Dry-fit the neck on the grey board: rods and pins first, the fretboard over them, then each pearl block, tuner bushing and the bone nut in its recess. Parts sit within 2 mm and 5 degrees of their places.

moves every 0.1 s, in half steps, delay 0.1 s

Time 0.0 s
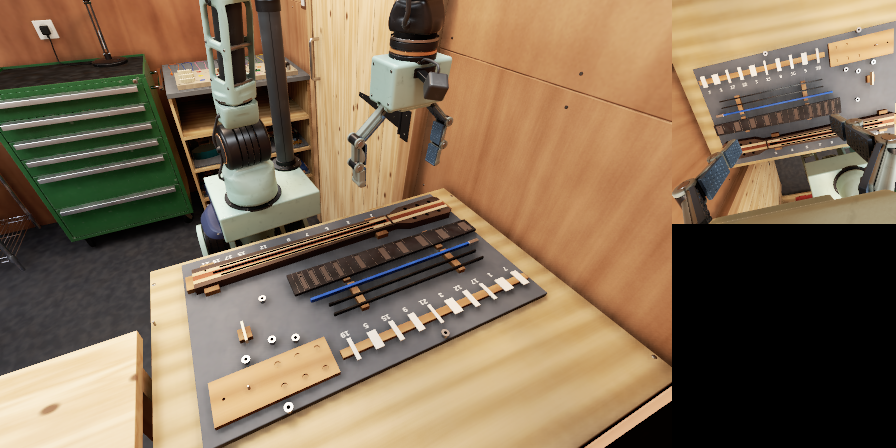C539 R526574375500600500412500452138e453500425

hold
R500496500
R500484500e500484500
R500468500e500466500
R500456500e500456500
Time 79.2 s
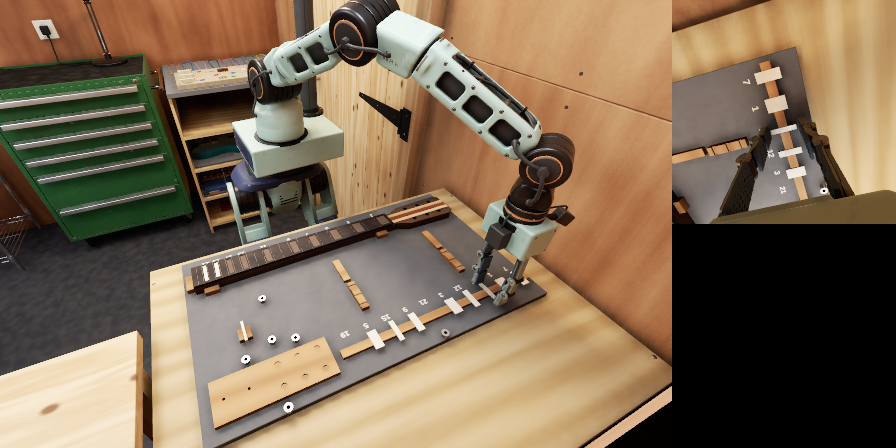C539 R579630362500600499543499410043e512525407

hold
R500500500500500500496
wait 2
R500488500
R496474500
R482460501
R466454503
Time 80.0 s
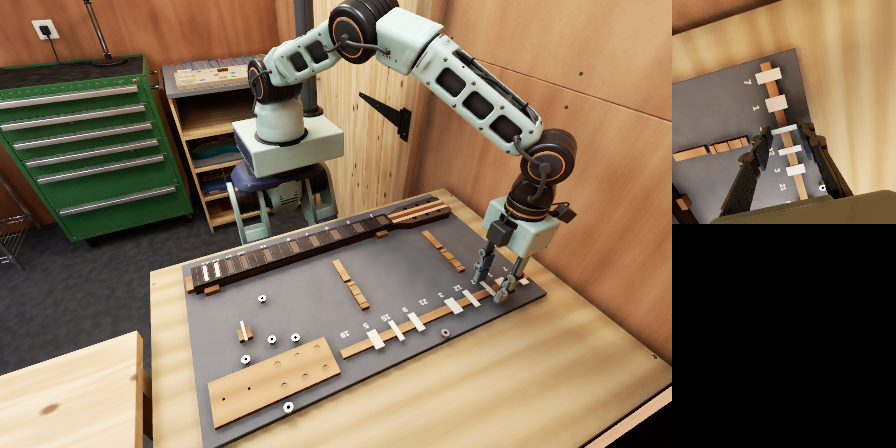C539 R578628362500600499543499410043e511524408

R438462506
R414474508
R398486508e429440503
R396492509
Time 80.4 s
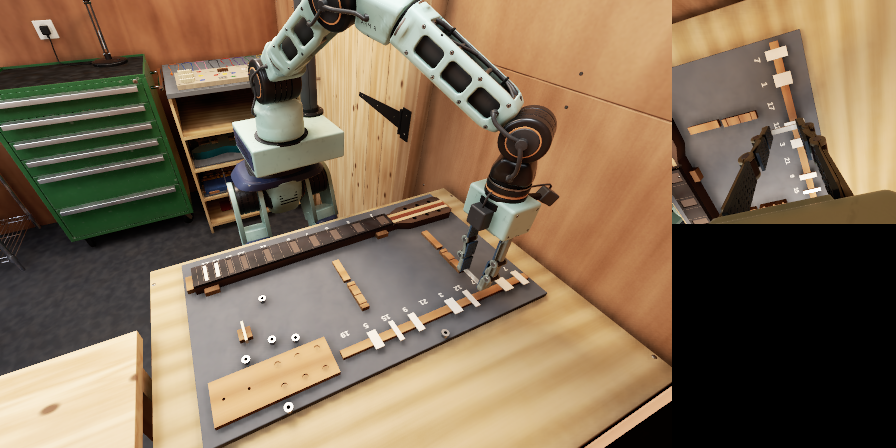C539 R566620363501600498543498410043e501511410

R395498510
R393500510
R393500510
R396500509
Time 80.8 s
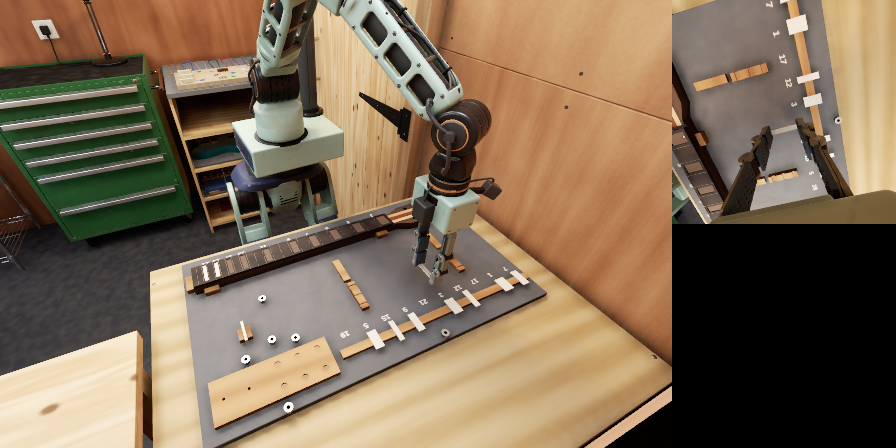C539 R543619365501600498543498410043e486500412

R395500510
R395500510
R396498509
R396498509
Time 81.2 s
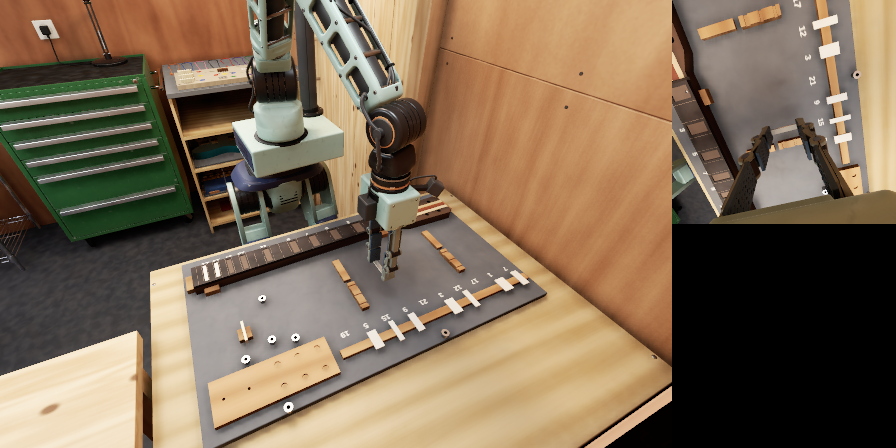C539 R520619367501600499543498410043e474492417

R396500509
R396500509
R395500510
R397500511
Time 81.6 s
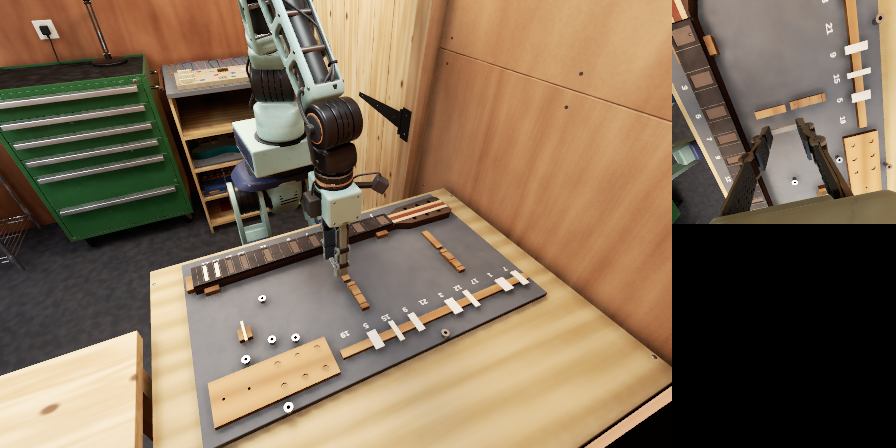C539 R497619369501600499544498410043e463487422

R396500509
R396500509
R393500510
R396502509
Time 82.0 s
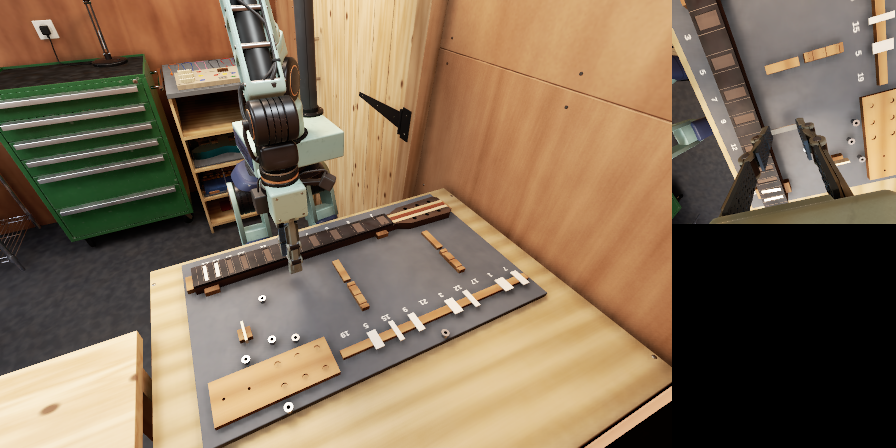C539 R474619371500600499544499410043e453484427

R400506508
R405510508
R420516508
R438520506
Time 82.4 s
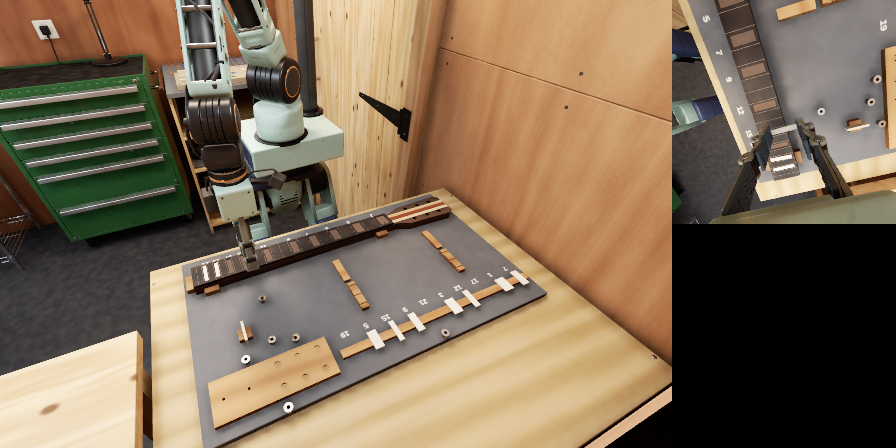C539 R452621373500600499544499410043e445484430

R463520504
R482518501
R493512501
hold
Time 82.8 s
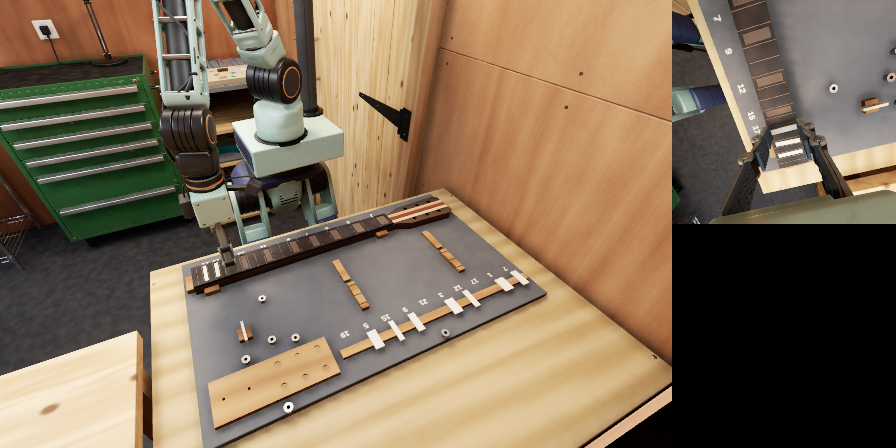C539 R443625374500600499544499410043e440486429

hold
hold
R500502500
R500506500
hold
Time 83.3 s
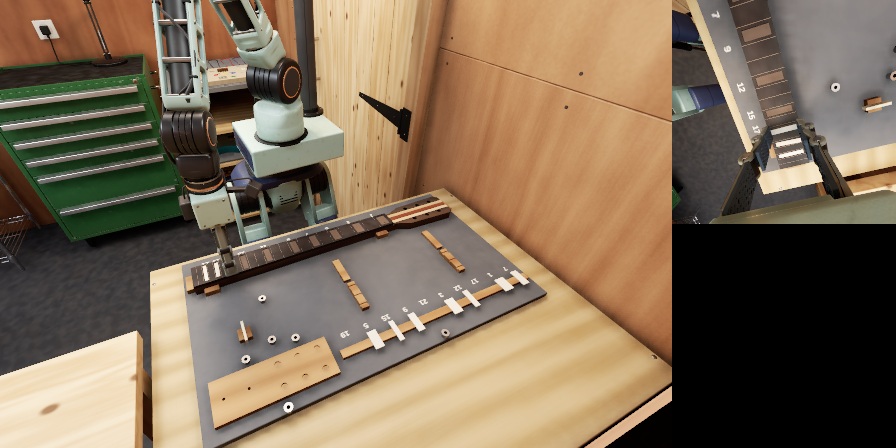C539 R442625374500600499544499410043e440486428

hold
R503498499
R503496499
R502498501
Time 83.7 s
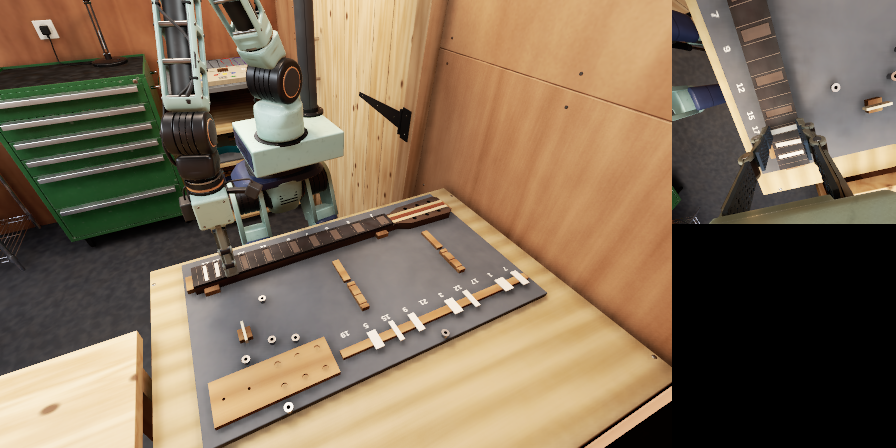C539 R443626374500600499544499410043e440486428

R500504500
R500504500
R500502500
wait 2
R500502500500500500510
